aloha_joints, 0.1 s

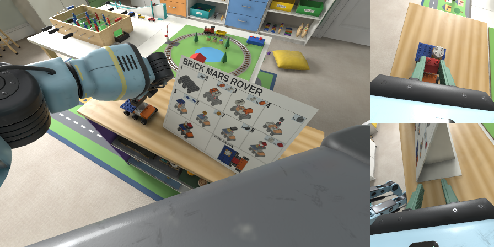R joints 98 138 -113 141 -51 29 -80, 211 -398 127, 56 48 -68, 65 -76 -1, 41. L joints 119 -7 -116 59 -112 84 115, 649 33 130, 48 44 -76, 68 -73 0, 30. Torso joints 410. Base. Camera 179 -22 545, 54 -17 -82, -30 -95 0
[2.084, -0.121, -2.021, 1.031, -1.959, 1.464, 2.000, 0.28, 1.710, 2.407, -1.975, 2.457, -0.890, 0.507, -1.402, 0.38, 0.410, 0.000, 0.000, 0.000]

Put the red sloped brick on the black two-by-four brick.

[2.089, -0.112, -2.016, 1.045, -1.953, 1.461, 1.992, 0.38, 1.710, 2.409, -1.974, 2.458, -0.890, 0.508, -1.402, 0.38, 0.410, 0.000, 0.000, 0.000]
